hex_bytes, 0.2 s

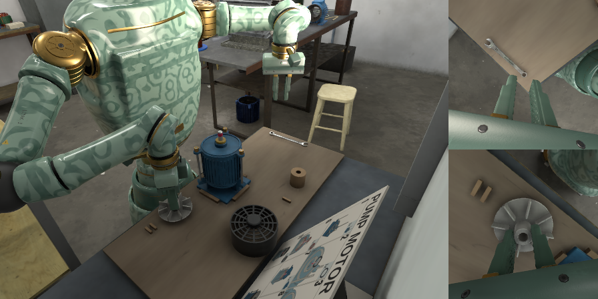R -152 500 493, 0 100 0, -18 0 98, 22. L 149 367 778, -1 100 0, -100 -1 9, 19. Base. Camera 553, -3 58 81, 100 5 0

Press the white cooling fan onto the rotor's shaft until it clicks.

7FF7FD65C800800800E00800800800800800800D33800800800
